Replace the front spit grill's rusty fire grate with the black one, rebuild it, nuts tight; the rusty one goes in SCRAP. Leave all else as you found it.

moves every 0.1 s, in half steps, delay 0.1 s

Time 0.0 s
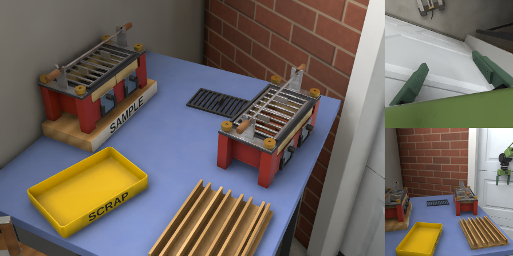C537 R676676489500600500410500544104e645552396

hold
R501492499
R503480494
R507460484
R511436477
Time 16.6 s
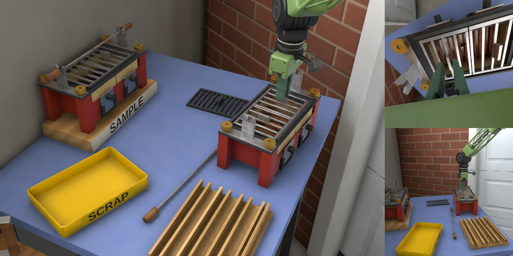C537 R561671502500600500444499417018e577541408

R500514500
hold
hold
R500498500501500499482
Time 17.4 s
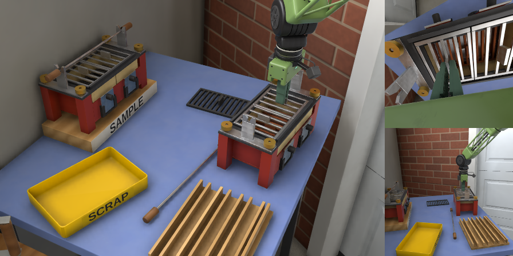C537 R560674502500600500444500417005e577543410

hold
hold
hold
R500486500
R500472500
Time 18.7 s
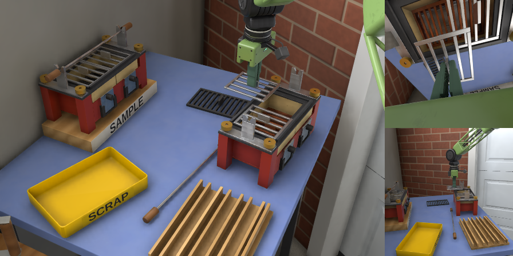C537 R539664507500600500444500417005e565545410

R414544521
R431568517
R448586514
R459594511
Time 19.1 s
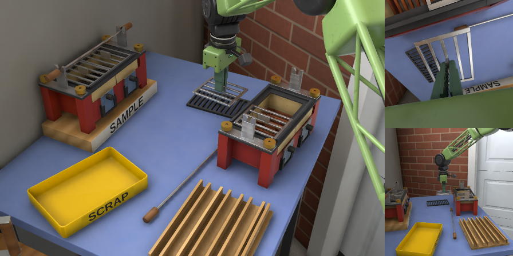C537 R521672511500600500444500417005e553557416

R471594508
R479586505500502500500
R487562502
R494538500
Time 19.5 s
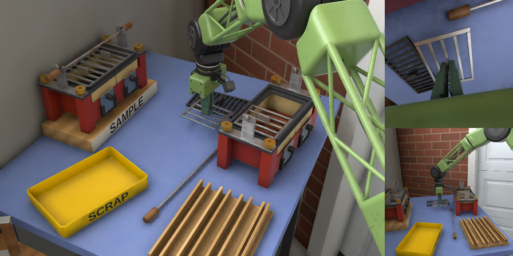C537 R513692514500600500444500417005e547569423

R500516500
hold
hold
hold
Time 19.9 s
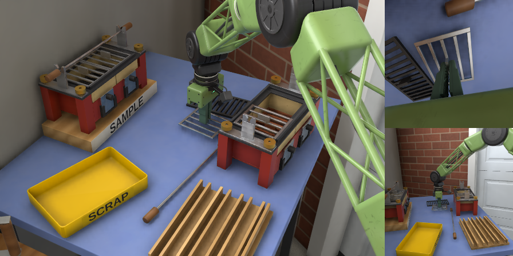C537 R512700514500600500443500418005e546572424

hold
R500506500
R500512500501498501500
R501516499
R501512499
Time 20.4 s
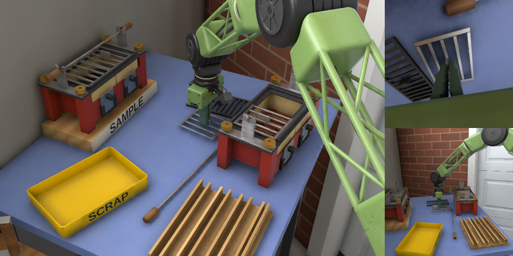C537 R512701514500600500444500417005e546573425

hold
hold
hold
R500502500500500500510
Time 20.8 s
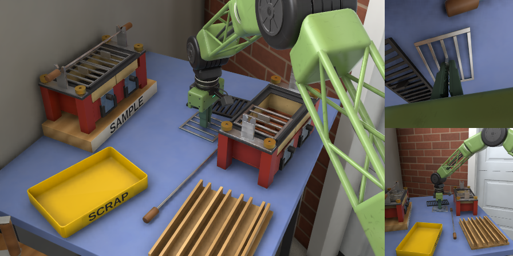C537 R512703514500600500444500417005e546574425

R500502500500500500509
hold
hold
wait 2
R500488500
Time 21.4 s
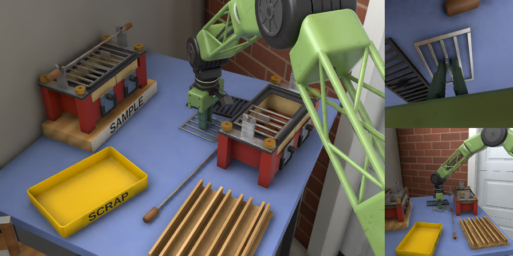C537 R512703514500600500444500417015e546574425

R500472500
R505452494
R514438485
R529428472
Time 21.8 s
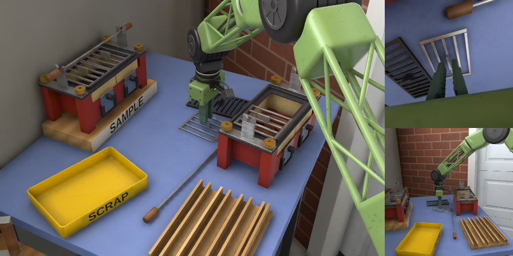C537 R513696513500600500444500417015e547570423

R541424462500500500503
R548424455
R551426452
R555432450
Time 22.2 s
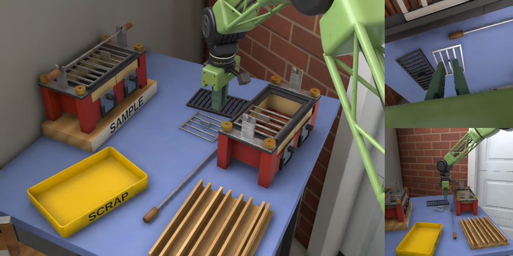C537 R522679504500600501444501417018e553555414

R558438447
R561448442
R566456439
R563466442
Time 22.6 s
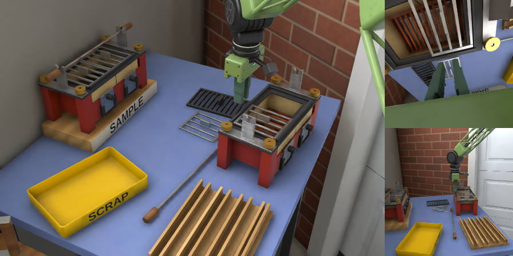C537 R535666492500600501444500417018e562539402

R555474448
R540482464
R526488478
R510496490
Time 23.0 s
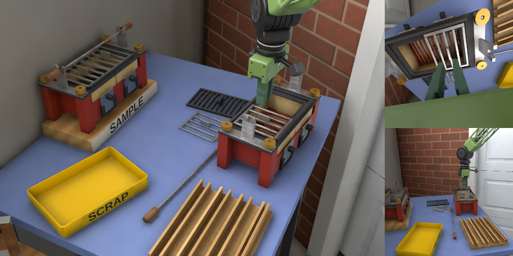C537 R545661483499600501444500417018e570529393

R503498497
hold
hold
hold
R500514500
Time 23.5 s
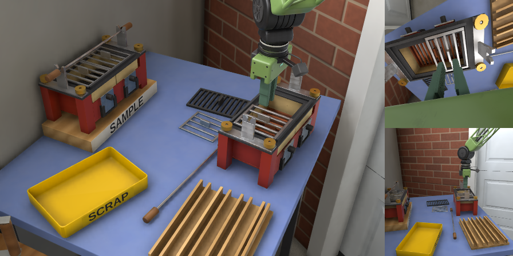C537 R547661481500600500444500417018e571528392

R500530500
R500548500
R499558499499502499500
R500550500
